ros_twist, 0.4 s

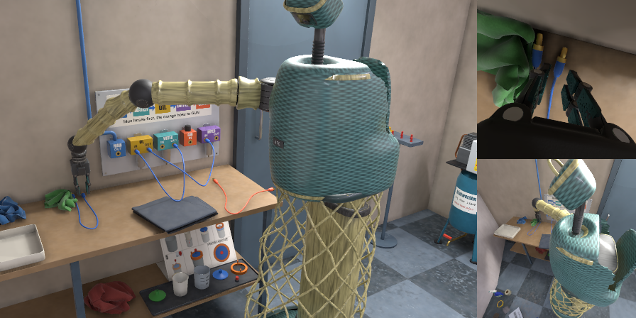R 729 -815 849, -1 -1 -100, -100 8 1, 32. Base. Camera 1121 1188 1774, -50 -79 -36, -85 52 3

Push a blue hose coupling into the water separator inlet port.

twist: {linear: {x: 0.002, y: 0.001, z: -0.067}, angular: {x: 0.00, y: 0.00, z: 0.00}}
gripper: {position: 0.032}
cmd_vel: {linear: {x: 0.000, y: 0.000}, angular: {z: 0.000}}
